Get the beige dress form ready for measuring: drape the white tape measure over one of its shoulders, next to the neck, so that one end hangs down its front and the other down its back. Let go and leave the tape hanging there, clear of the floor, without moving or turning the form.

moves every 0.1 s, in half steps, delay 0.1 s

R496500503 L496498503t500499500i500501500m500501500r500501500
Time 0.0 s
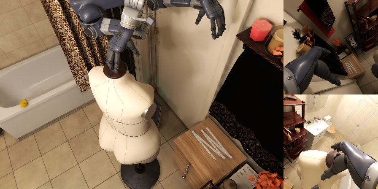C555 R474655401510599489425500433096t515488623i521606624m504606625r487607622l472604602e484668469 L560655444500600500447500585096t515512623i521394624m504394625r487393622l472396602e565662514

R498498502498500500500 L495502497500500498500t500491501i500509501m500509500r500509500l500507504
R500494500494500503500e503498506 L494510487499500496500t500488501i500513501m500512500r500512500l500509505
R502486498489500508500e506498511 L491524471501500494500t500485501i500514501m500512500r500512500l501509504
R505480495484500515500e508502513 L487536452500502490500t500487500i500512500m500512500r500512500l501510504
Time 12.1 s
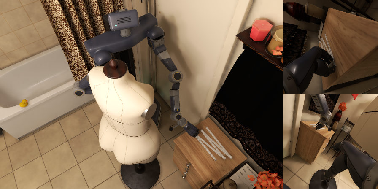C555 R469884474538592489563465431096t515488623i521606624m504606625r487607622l472604602e361815490 L578902433548584523449506586014t515467624i520432626m504445626r488444622l472444609e543815508

L496512511t500495500m500506500r500506500l500506500
Lt500495500i501511499m500506500r500506500
Lt500495500i501512498r500505500
Lt500495500i501514498m500503499
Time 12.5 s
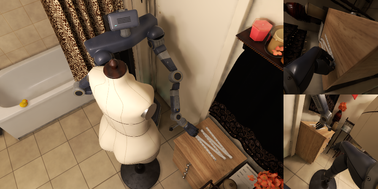C555 R469884474538592489563465431096t515488623i521606624m504606625r487607622l472604602e361815490 L578902433548584523449506586004t515462625i520434628m504451626r487451622l472450610e543815508

L498512511t500494500i501514498
L498506511t500493500i501514498
L498496511i501515497
L501476506t500496498i500509497
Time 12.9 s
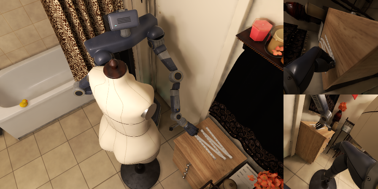C555 R469884474538592489563465431096t515488623i521606624m504606625r487607622l472604602e361815490 L578901433548585524448505585000t515457626i521444627m504452626r488453622l472451609e543815509

L506454501t501485495i499512496m500504498
L510438498t502480493i498513495m500505498
L509436496t501486495i499511496m500503498e536472508
L506452499
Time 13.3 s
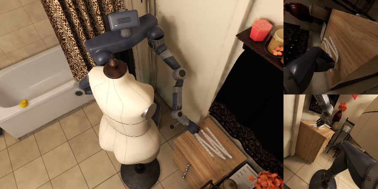C555 R470884474538592489563465431096t515488623i521606624m504606625r487607622l472604602e361815490 L579891433547585524448504585000t514457625i521446627m504454625r488453622l472451609e551812512

L504472499
L502486500
Lm501503499
hold
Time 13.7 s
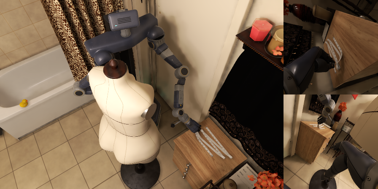C555 R470884474538592489563465431096t515488623i521606624m504606625r487607622l472604602e361815490 L580886432547585525448504585000t514457625i522446627m504453625r488453622l472451609e555809513

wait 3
L498502502
hold
L500500500
hold
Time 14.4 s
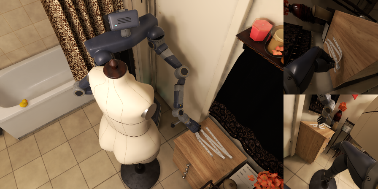C555 R470884474538592489563465431096t515488623i521606624m504606625r487607622l472604602e361815490 L580886432547585525448504585000t514457625i522446627m504453625r488453622l472451609e554809513

hold
L500490500502498500500
L502478500504496497500
L503460495506492497500
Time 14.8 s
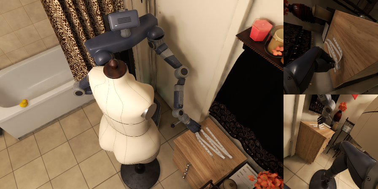C555 R470884474538592489563465431096t515488623i521606624m504606625r487607622l472604602e361815490 L580885432547584526448503585000t514457625i522446627m504453625r488453622l472451609e554809512

L505444493508490497500
L506424489507488495500
L501410484505490495500e501458471
L494402479502494500500e508454478
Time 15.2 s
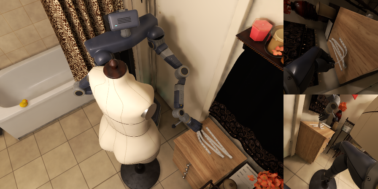C555 R470884474538592489563465431096t515488623i521606624m504606625r487607622l472604602e361815490 L581873430548582533442501581000t514457625i522446627m504453625r488453622l472451609e554804509

L487402476496500503500e514456487
L485402474493504505500
L483402475491504506500
L481402475491506506500
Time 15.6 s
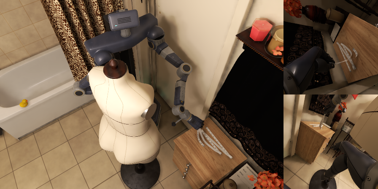C555 R469884474538592489563465431096t515488623i521606624m504606625r487607622l472604602e361815490 L579852425546583532441502581000t514457625i522446627m504453625r488453622l472451609e557794506

L481402473491506506500e508456490
L481402473491506506500e506452491
L481404473489506508500
L481404475489506508500
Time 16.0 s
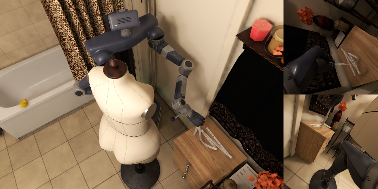C555 R470884474538592489563465431096t515488623i521606624m504606625r487607622l472604602e361815490 L574830418543587523445505583000t514457625i522446627m504453625r488453622l472451609e559784504

L481404473491506506500
L481402473491506506500
L481402475489506506500e489454484
L481404475489508506500e489448486
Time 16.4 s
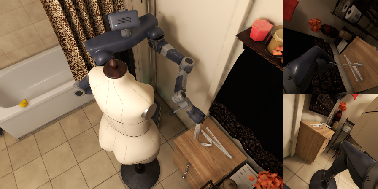C555 R470884474538592489563465431096t515488623i521606624m504606625r487607622l472604602e361815490 L570809411540591515448509585000t514457625i522446627m504453625r488453622l472451609e558776501

L481404475489508506500
L480402477487508506500
L476404480485508507500
L475404484479510508500
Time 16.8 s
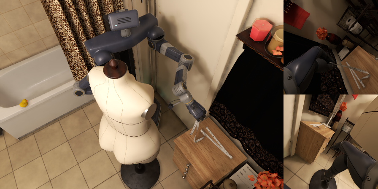C555 R470884474538592489563465431096t515488623i521606624m504606625r487607622l472604602e361815490 L565788405536593504453514587000t514457625i522446627m504453625r488453622l472451609e555765499

L472404489475512511500e503468508
L473404495472514511500e513472514
L471406497469514510500e512482512
L471410497469514510500t502485495i498511496e513484514
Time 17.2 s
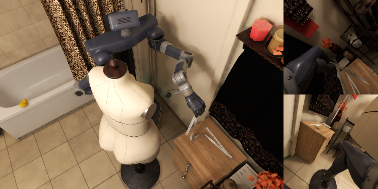C555 R470884474538592489563465431096t515488623i521606624m504606625r487607622l472604602e361815490 L559766401528595484459526587000t514457625i522446627m504453625r488453622l472451609e556758500

L469410496469514510500t502487496
L469410496469514510500
L469412497471514509500
L471412497471514509500
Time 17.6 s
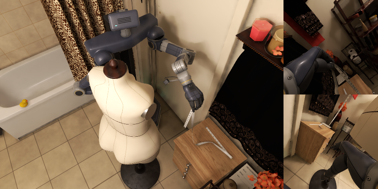C555 R470884474538592489563465431096t515488623i521606624m504606625r487607622l472604602e361815490 L551746398518590460466544583000t514457625i521446627m504453625r488453622l472451609e558755502

L471410495469514510500
L471410495470514512500e496486501
L471412495470514512500e494484499
L471412495469514510500e491488497
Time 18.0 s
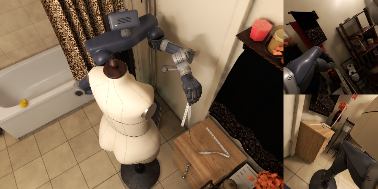C555 R470884474538592489563465431096t515488623i521606624m504606625r487607622l472604602e361815490 L544726396506579440471559575000t514457625i521446627m504453625r488453622l472451609e557752502

L471412495469514510500t502485495
L469412496469514510500t502487495
L471416495471514509500t502486495i499512496
L473424495473512509500i499511496
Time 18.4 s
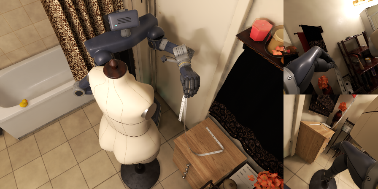C555 R470884474538592489563465431096t515488623i521606624m504606625r487607622l472604602e361815490 L537705393493563423473573562000t514457625i521446627m504453626r488453622l472451609e554749501

L477434496475510509500t502484495i499512496
L484452499483506505500t502487496i499511496
L492472501491504504500
L496486503494502501500t502486495
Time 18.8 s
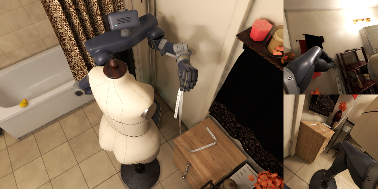C555 R469884474538592489563465431096t515488623i521606624m504606625r487607622l472604602e361815490 L532691392484549414473581551000t514458625i522446627m504453625r488453622l472451609e549747498

hold
hold
hold
hold
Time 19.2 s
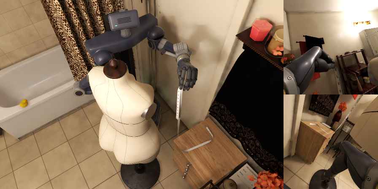C555 R470884474538592489563465431096t515488623i521606624m504606625r487607622l472604602e361815490 L531689391483547413473583550000t514458626i522448626m504454625r488453622l472451609e549746498

hold
hold
L501498506
hold
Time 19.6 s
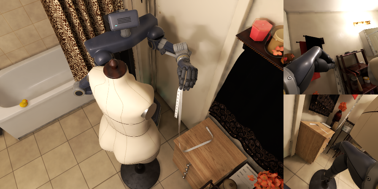C555 R470884474538592489563465431096t515488623i521606624m504606625r487607622l472604602e361815490 L531689391483547413473583550000t514458626i522448626m504454625r488453622l472451609e549747498

hold
hold
hold
hold
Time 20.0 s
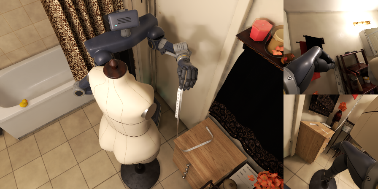C555 R470884474538592489563465431096t515488623i521606624m504606625r487607622l472604602e361815490 L531689392483547413473583550000t514458626i522448626m504454625r488453622l472451609e549747498

hold
hold
hold
hold
